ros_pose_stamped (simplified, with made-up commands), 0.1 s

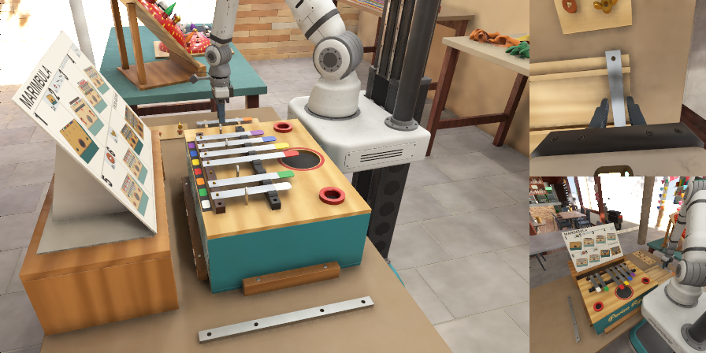R 335 -306 33, 0 0 -100, -7 -100 0, 32. Base. Camera 593 983 609, -27 -80 -53, -95 31 1
pose: {position: {x: 0.3349, y: -0.3064, z: 0.0330}, orientation: {x: 0.999, y: -0.037, z: 0.002, w: 0.000}}
gripper: {position: 0.0322}
base: {forward: 0.0000, left: 0.0000, turn_left: 0.000}

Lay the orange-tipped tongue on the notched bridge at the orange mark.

pose: {position: {x: 0.3350, y: -0.3064, z: 0.0218}, orientation: {x: 0.999, y: -0.037, z: 0.003, w: 0.001}}
base: {forward: -0.0001, left: 0.0000, turn_left: 0.000}
